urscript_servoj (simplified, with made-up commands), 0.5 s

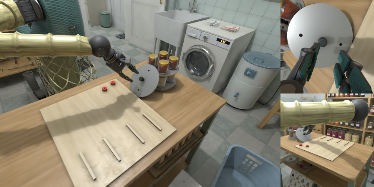R joints 97 52 77 108 103 45 -117, 769 -103 129, 23 57 -79, -13 -78 -61, 40. Torso joints 631. Base. Camera 1171 -624 565, -41 64 -65, 82 57 3
servoj([1.6999, 0.9020, 1.3497, 1.8878, 1.7985, 0.7865, -2.0457])
rq_move(165)
set_torso([0.631])
set_base([0.000, 0.000, 0.0000])

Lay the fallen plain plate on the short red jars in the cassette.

servoj([1.6266, 0.8997, 1.4087, 1.8375, 1.8911, 0.7006, -2.1994])
